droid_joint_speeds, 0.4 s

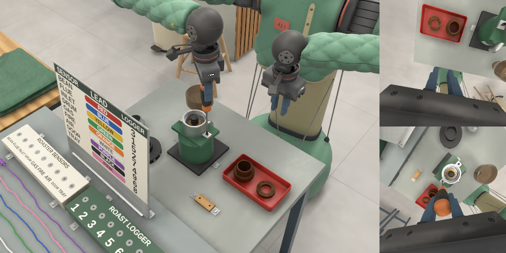R joints 111 33 -90 107 110 -95 -61, 690 -34 299, 0 0 -100, -70 -72 0, 29. L joints 121 47 -105 128 -69 83 68, 568 135 222, 0 0 -100, -17 -99 0, 22. Torso joints 513. Camera 1343 394 989, -55 -42 -72, -56 83 -5

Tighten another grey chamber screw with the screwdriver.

[0.17, -0.02, -0.23, -0.02, 0.10, 0.15, 1.98, 0.79, 0.00, 0.00, 0.00, 0.00, 0.00, 0.00, 0.00, 0.80, 0.002]
